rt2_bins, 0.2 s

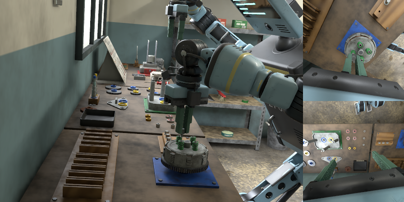R 458 -295 363, 0 0 -100, 0 100 0, 110. L 591 212 141, 1 -2 -100, -98 -19 0, 12. Base. Camera 946 1064 434, -28 -93 -24, -96 27 8

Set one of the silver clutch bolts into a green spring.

0 128 128 128 128 128 128 0 128 131 126 127 128 156 255 128 128 128
